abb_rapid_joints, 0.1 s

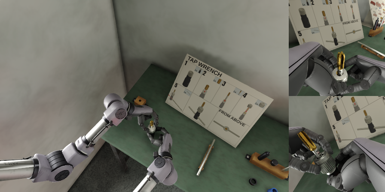R joints 28 -12 65 54 -50 4, 644 42 64, 0 92 -39, 100 2 4, 22, tips 18 25 124, 22 62 125, 5 62 124, -12 43 56, -28 41 51. L joints 31 -12 81 20 -74 9, 643 53 107, -7 -57 -82, -99 12 0, 29, tips 16 -22 124, 22 -67 125, 5 -66 125, -11 -40 62, -27 -38 56. Torso joints 509. Base. Camera 355 -230 1011, 35 40 -84, 73 -68 -2
T_ROB_R: MoveAbsJ [28.1,-12.0,65.0,54.0,-50.1,3.9], vmax, fine, tool0;
T_ROB_R: g_MoveTo 21.8;
T_ROB_R: Set_thumb [17.5,25.2,124.4];
T_ROB_R: Set_index [21.8,61.9,125.2];
T_ROB_R: Set_middle [5.0,62.1,124.1];
T_ROB_R: Set_ring [-11.8,43.2,55.8];
T_ROB_R: Set_little [-27.8,40.5,50.8];
T_ROB_L: MoveAbsJ [31.4,-12.1,80.6,20.3,-74.2,9.3], vmax, fine, tool0;
T_ROB_L: g_MoveTo 29.4;
T_ROB_L: Set_thumb [16.0,-22.2,124.2];
T_ROB_L: Set_index [22.2,-66.8,125.1];
T_ROB_L: Set_middle [5.0,-66.2,124.6];
T_ROB_L: Set_ring [-11.4,-40.0,62.4];
T_ROB_L: Set_little [-27.1,-37.7,56.5];
Set_torso [508.6];
Set_base [0.0,0.0,0.0];

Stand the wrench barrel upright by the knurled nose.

T_ROB_R: MoveAbsJ [27.6,-11.8,64.8,53.8,-50.2,3.7], vmax, fine, tool0;
T_ROB_R: g_MoveTo 6.6;
T_ROB_R: Set_thumb [19.4,66.2,106.1];
T_ROB_R: Set_index [19.9,41.8,117.0];
T_ROB_R: Set_middle [5.0,44.2,115.1];
T_ROB_R: Set_ring [-11.7,43.2,55.8];
T_ROB_R: Set_little [-27.6,40.6,50.7];
T_ROB_L: MoveAbsJ [33.9,-9.9,77.4,26.7,-76.9,4.1], vmax, fine, tool0;
T_ROB_L: g_MoveTo 14.5;
T_ROB_L: Set_thumb [19.0,-61.2,109.2];
T_ROB_L: Set_index [20.3,-46.8,119.1];
T_ROB_L: Set_middle [5.0,-49.2,117.6];
T_ROB_L: Set_ring [-11.4,-40.0,60.1];
T_ROB_L: Set_little [-27.1,-37.7,54.9];
Set_base [0.1,-0.1,0.0];
